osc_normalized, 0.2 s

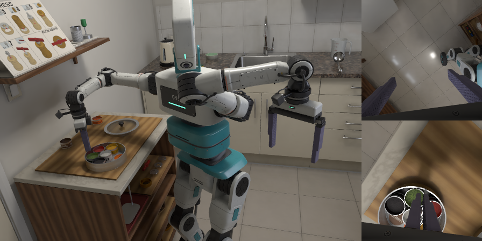R 408 -378 89, 0 0 -100, -52 -86 0, 5. L 138 507 287, 0 0 -100, 0 -100 0, 128. Base. Camera 909 885 811, -59 -68 -44, -72 69 -9

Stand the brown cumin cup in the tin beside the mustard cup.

[0.014, -0.257, 0.045, 0.000, 0.000, 0.000, 0.88, 0.000, 0.000, 0.000, 0.000, 0.000, 0.000, -1.00, 0.000, 0.000, 0.000]
